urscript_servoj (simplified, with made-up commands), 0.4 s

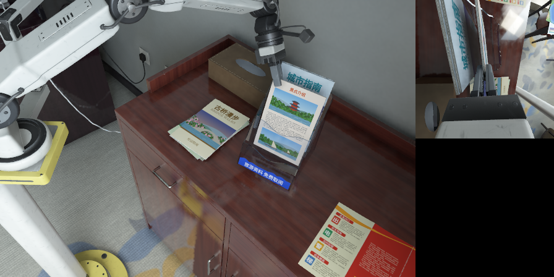R joints -30 61 51 -36 74 -110, 696 218 218, 27 -50 -82, -51 -80 32, 4. Camera 538 -479 793, -2 66 -76, 100 3 0
servoj([-0.5292, 1.0572, 0.8829, -0.6347, 1.2907, -1.9214])
rq_move(242)

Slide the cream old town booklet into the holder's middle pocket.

servoj([-0.5292, 1.0566, 0.8896, -0.6357, 1.2857, -1.9177])
rq_move(193)
